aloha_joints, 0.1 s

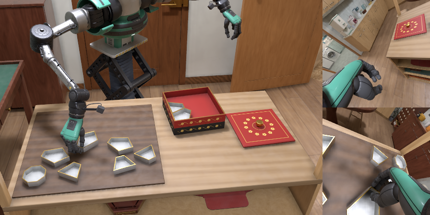R joints 99 94 -117 86 62 -60 80, 370 -647 30, -6 17 -98, 27 -95 -17, 13, tips 15 33 124, 24 61 125, 6 61 126, -10 40 66, -21 39 59. L joints 60 73 -45 115 63 -74 38, 508 310 220, 0 1 -100, -100 0 0, 13, tips 15 -33 124, 24 -60 125, 7 -61 125, -10 -40 66, -22 -39 60. Torso joints 280. Base. Camera 1262 -1233 965, -51 63 -59, 78 62 0
[1.050, 1.282, -0.789, 2.014, 1.103, -1.297, 0.659, 0.13, 0.015, -0.033, 0.124, 0.024, -0.060, 0.125, 0.007, -0.061, 0.125, -0.010, -0.040, 0.066, -0.022, -0.039, 0.060, 1.725, 1.640, -2.036, 1.508, 1.086, -1.039, 1.389, 0.14, 0.015, 0.033, 0.124, 0.024, 0.061, 0.125, 0.006, 0.061, 0.126, -0.010, 0.040, 0.066, -0.021, 0.039, 0.059, 0.280, 0.000, 0.000, 0.000]

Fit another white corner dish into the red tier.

[1.050, 1.282, -0.789, 2.014, 1.103, -1.297, 0.659, 0.13, 0.015, -0.033, 0.124, 0.024, -0.060, 0.125, 0.006, -0.061, 0.125, -0.010, -0.040, 0.066, -0.021, -0.039, 0.060, 1.725, 1.641, -2.035, 1.509, 1.086, -1.040, 1.389, 0.05, 0.015, 0.037, 0.124, 0.024, 0.056, 0.125, 0.006, 0.056, 0.126, -0.010, 0.040, 0.066, -0.021, 0.039, 0.060, 0.280, 0.000, 0.000, 0.000]
